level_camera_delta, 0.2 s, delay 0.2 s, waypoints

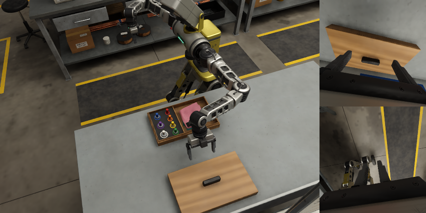R -256 1047 1440, 0 100 0, -32 0 95, 26. L 123 1090 567, 10 95 -31, 95 0 30, 110. Base. Camera 1238, -6 78 62, 100 8 0

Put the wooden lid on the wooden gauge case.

R500500500500500500500 L505506488501500501500 B500500500
